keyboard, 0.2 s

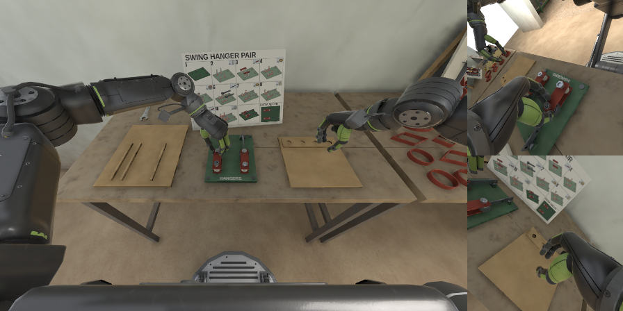R 286 343 335, 1 100 -1, -25 1 97, 24, tips 15 27 124, 24 66 125, 6 66 125, -10 40 66, -21 39 59. L -62 410 374, 3 100 -2, -89 3 45, 23, tips 15 -28 125, 24 -65 126, 7 -66 125, -10 -40 66, -22 -39 59. Base. Head 0 50. Camera 463, 0 77 64, 100 0 0

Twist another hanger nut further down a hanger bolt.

R> x1 L> d1 f1 q20 x1
